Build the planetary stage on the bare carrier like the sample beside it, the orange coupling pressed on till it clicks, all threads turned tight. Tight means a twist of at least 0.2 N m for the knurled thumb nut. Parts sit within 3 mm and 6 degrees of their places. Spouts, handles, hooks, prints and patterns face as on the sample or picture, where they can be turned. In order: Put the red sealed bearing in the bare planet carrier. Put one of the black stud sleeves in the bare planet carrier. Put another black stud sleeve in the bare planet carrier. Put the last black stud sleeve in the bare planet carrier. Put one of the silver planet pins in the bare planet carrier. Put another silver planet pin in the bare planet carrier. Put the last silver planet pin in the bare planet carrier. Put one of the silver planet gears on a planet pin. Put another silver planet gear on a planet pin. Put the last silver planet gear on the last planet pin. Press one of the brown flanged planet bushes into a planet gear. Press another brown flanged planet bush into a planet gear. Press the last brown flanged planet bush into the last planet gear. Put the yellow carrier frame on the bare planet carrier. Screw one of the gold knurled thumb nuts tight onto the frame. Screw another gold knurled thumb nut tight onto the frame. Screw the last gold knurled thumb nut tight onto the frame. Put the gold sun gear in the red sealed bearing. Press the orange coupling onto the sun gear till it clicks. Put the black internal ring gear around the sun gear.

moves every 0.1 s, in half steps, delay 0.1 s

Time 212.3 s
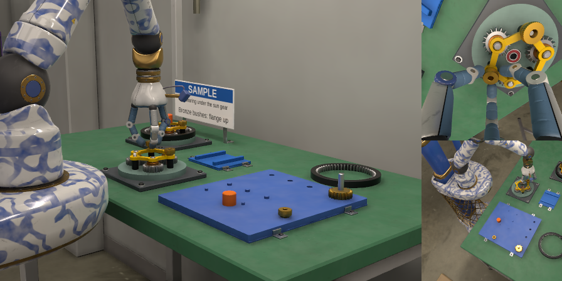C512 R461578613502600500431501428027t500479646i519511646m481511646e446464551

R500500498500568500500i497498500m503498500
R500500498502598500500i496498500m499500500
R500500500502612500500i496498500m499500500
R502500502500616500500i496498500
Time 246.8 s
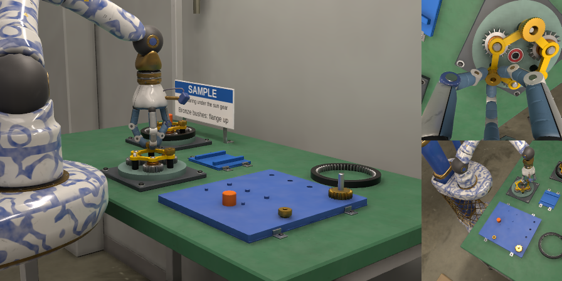C512 R461579613502600501425502434019t500485645i516509645m483509645e399479575

Ri474485482m523484484
Rt500518489i475486483m522485485
R498498500500498500500t500509496i487493494m511493494
R498496502500492500500t500499500i500500501m501501500
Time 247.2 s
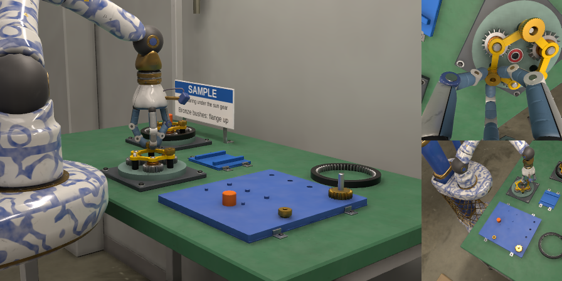C512 R461579613502600501425502434019t500485645i516509645m482507645e399478575

R496496501500480500500i501501500m500502500
R496496500500468500500t500499500i501501500m499502500
R496498498498450500500t500499500i501501499
R498498498498432500500t500499499i501501499m498501500
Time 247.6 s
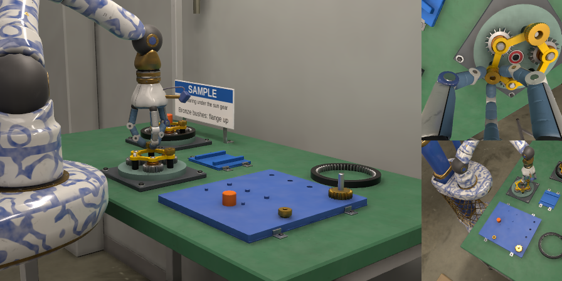C512 R461578613502600501437501422025t500481646i519511646m481509646e400477574

R498500500498420500500m499500500
R500498498500416500500t500500499i501500500m501500500
R500498498500436500500i500499500m501500500
R500498498500468500500i499499500
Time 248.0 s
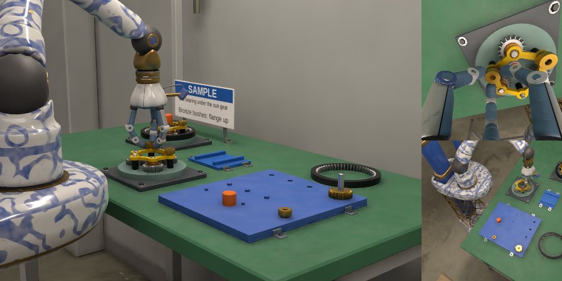C512 R461578613501600500492500400027t500480646i520511646m481510646e405472571

R500500500
hold
R500500500t500498501i501501501m499502501
Ri498499501m503499501
hold
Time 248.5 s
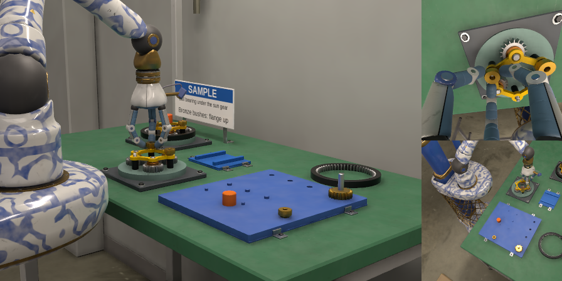C512 R460578613501600500496500400027t500479646i519511646m481511646e405472571

Ri496498500m504498500
Ri501500500m504498500
Rt500501500i498499499m502499499
Rt500510496i487492493m513493493
Rt500518491i476487486m522487485
Rt500517491i475486485m524487484
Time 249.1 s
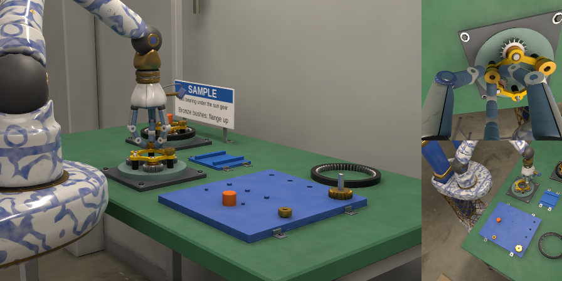C512 R460578613501600500496500400022t500480646i518510646m485509646e405472571

R500498500500510500500i476486485
R500498500500522500500t500516492i475486484m524487484
R500498500500530500500
R500498500500530500500t500517491i474486483
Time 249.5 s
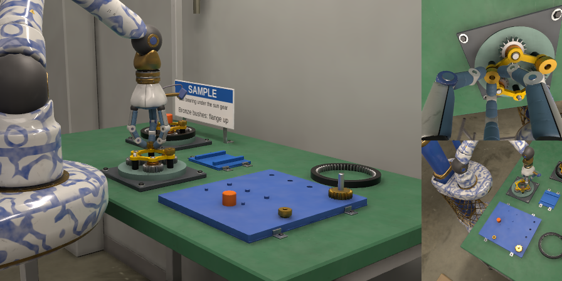C512 R460578613501600500489500401020t500482645i517509646m486508646e405473571

R500498500502528500500t500518491m525487483
R500498500502526500500
R502498500500524500500t500518490i473485482m526486482
R500498500500522500500
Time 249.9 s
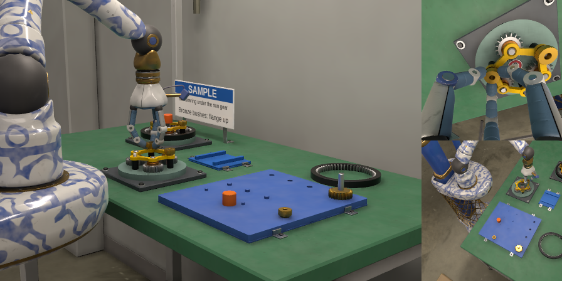C512 R460578613501600501469501405020t500482645i517509646m486508646e403474572

R500498500500520500500e489508507
R500498500500518500500
R500498500500518500500
R500498500500520500500
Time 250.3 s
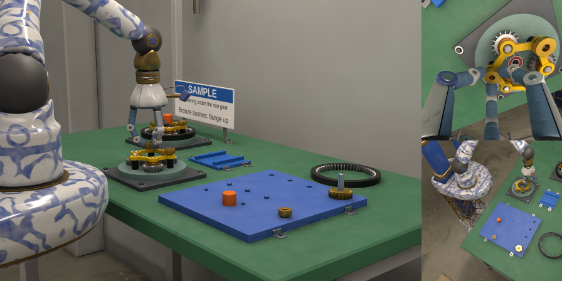C512 R460578613501600500455501411019t500482645i517509646m486508645e401475573

R500498500500520500500
R500498500500520500500
R500498500502520500500i472486481m526487482
R500498500502518500500
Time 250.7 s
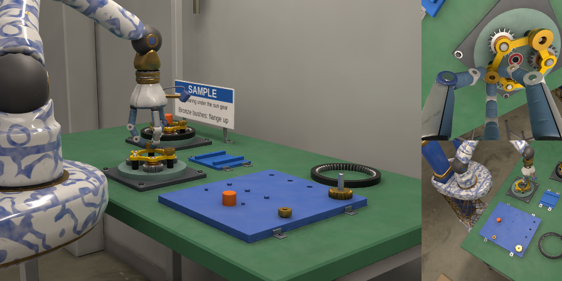C512 R460578613501600500443501418019t500482645i517509646m486508645e400476574

R500498500500518500500
R500498500500520500500
R500498500500520500500
R500498498500520500500
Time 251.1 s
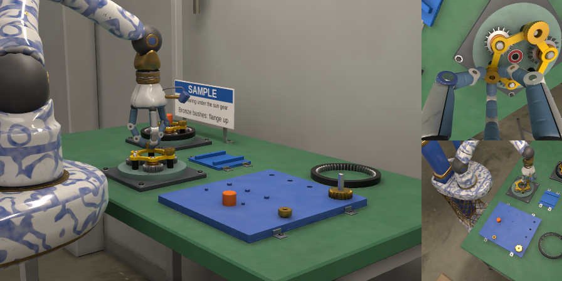C512 R460578613501600500432501427019t500482645i516510646m486508645e399477574

R500498500500514500500
hold
hold
hold
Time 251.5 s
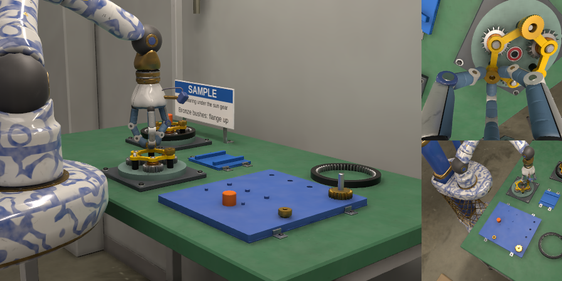C512 R460578613501600500425501433019t500482645i516510646m486508646e399478575

hold
R500496498
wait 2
R500496498500496500500t500513494i480489488m520491489
R500496500500490500500t500504498i494497497m506497497
R500496500500478500500t500499500i501500500m500501500
R500496500500462500500t500499500i501501500m499501500
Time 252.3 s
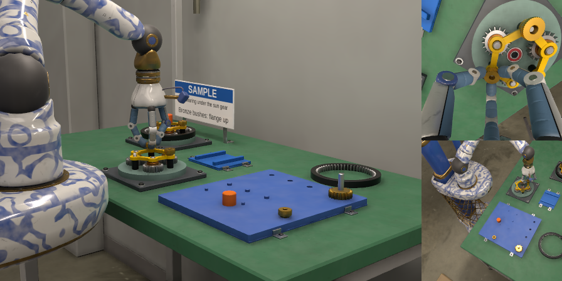C512 R460578613501600500431501428022t500481645i517511646m484508646e399477574

R500498498500442500500t500498500i501500500
R500498498500426500500m500501499
R500500500500416500500
R500500500500420500500e517486490
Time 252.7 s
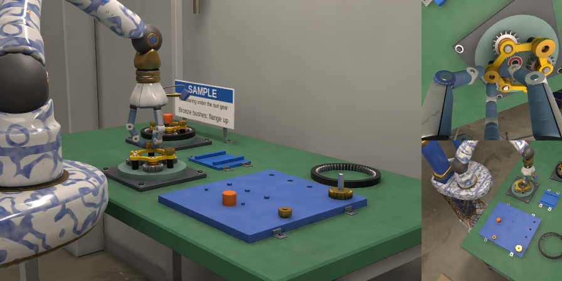C512 R460578613501600500466501406025t500479645i518511646m483509646e402474572

R500498500500450500500t500501500
R498500500500480500500
R500500500t500501500
hold
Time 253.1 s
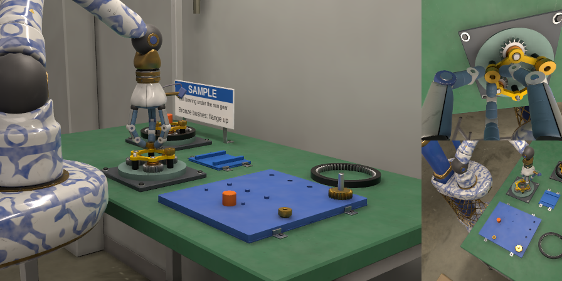C512 R460578613501600500496500400025t500480645i519511646m483509646e405472571

Ri500500499
hold
Rt500502501i497498500m502499501
hold
Rt500503501i502500501m500500501
Rt500506497i492495495m509495495
Rt500514492i481489488m520489488
Rt500520488i473484482m527485481
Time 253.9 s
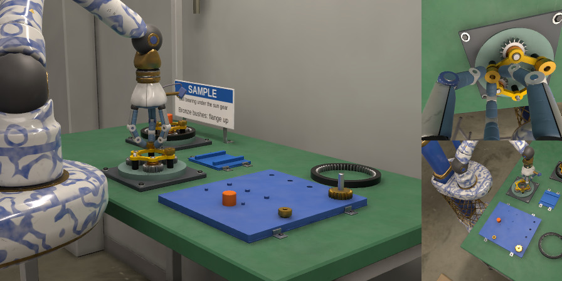C512 R460578613501600500496501400021t500482646i517510646m485508646e405472571

R500498500500508500500i474485483m525486482
R500498500500520500500
R500498500500528500500m525487483
R500498500500530500500
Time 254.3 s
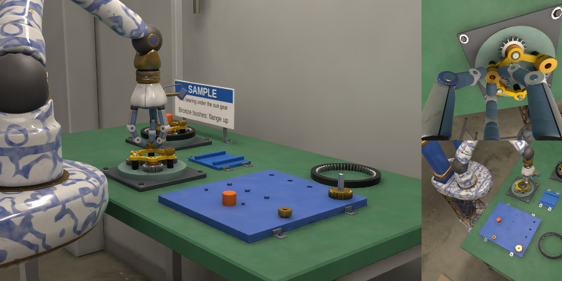C512 R460578613501600500487501401019t500483645i517510645m486508645e404473571

R500498500500530500500
R500498498500528500500
R500498498500524500500
R500498500500520500500
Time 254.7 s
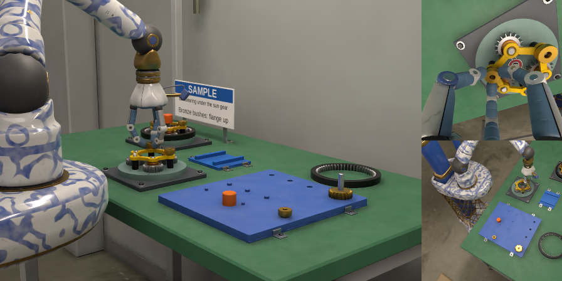C512 R460578613501600500467501406019t500483645i517509645m486508645e403474572

R500498500500520500500
R500498498500520500500
R500498498500520500500
R500498498500518500500
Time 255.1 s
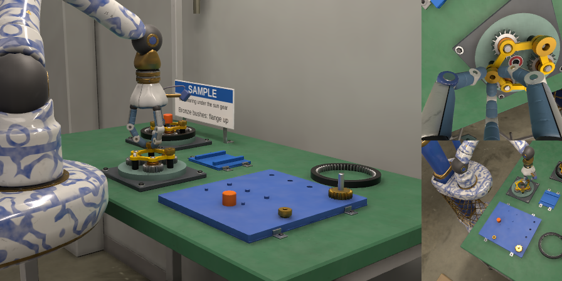C512 R460578613501600500452501412019t500483645i517509645m486508645e401475573

R500498498500518500500
R500498498500520500500
R500498498500520500500
R500498498500520500500
